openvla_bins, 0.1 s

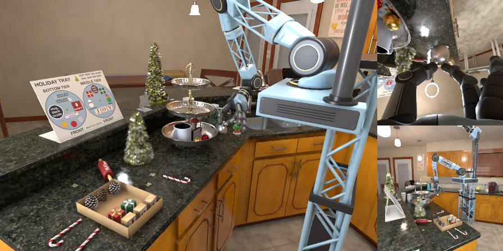R 187 -19 1349, -58 79 -20, 62 27 -74, 8, tips 0 -18 176, 30 115 164, 0 13 178, -30 116 164. Base. Camera 681, 1 -94 -35

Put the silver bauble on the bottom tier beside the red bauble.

133 123 149 126 135 131 7 128 128 128 128 128 128 128 128 128 128 128 128 128 128 128
